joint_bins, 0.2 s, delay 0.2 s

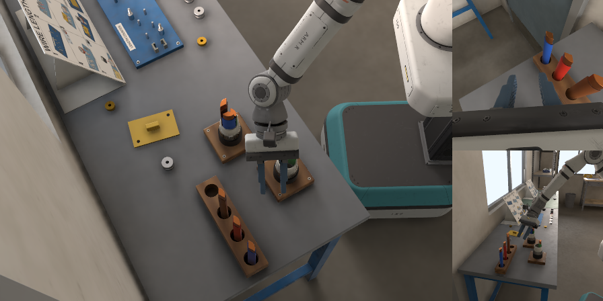R joints -30 40 102 -105 -40 -122, 525 430 198, -3 70 -71, 100 2 -2, 34. Torso joints 576. Camera 586 824 1268, 3 -41 -91, -100 1 -4

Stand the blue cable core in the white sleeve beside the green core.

121 143 101 120 132 149 78 128
